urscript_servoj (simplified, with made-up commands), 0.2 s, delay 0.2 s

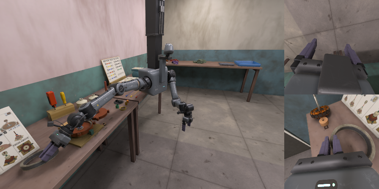R joints -37 108 -35 30 -13 14 -13, 238 -1093 876, 14 -85 -51, -99 -15 -2, 14. L joints 26 -13 -43 85 22 -114 24, 458 -74 605, 0 0 -100, 0 -100 0, 94. Torso joints 143. Base. Camera 904 -1086 1374, -66 65 -38, 71 70 -3
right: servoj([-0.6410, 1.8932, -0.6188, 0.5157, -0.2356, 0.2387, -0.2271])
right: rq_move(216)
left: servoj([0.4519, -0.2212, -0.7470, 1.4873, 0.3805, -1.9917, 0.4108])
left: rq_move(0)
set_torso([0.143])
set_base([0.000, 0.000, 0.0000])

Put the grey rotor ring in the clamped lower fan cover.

right: servoj([-0.4513, 2.0837, -0.7763, 0.8301, -0.5646, 0.1239, -0.0363])
right: rq_move(254)
left: servoj([0.4527, -0.2206, -0.7462, 1.4878, 0.3802, -1.9930, 0.4102])
set_base([0.000, 0.000, 0.0002])
